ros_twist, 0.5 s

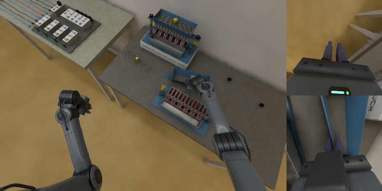R 680 -248 29, 43 -5 -90, 90 -11 43, 18. L 361 370 107, 0 0 -100, 100 0 0, 17. Base. Camera 215 9 867, 36 6 -93, 16 -99 0

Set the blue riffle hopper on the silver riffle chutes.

right_twist: {linear: {x: 0.000, y: 0.000, z: 0.022}, angular: {x: 0.00, y: 0.00, z: 0.00}}
right_gripper: {position: 0.000}
left_twist: {linear: {x: 0.000, y: 0.000, z: 0.000}, angular: {x: 0.00, y: 0.00, z: 0.00}}
left_gripper: {position: 0.017}
cmd_vel: {linear: {x: 0.000, y: 0.000}, angular: {z: 0.000}}
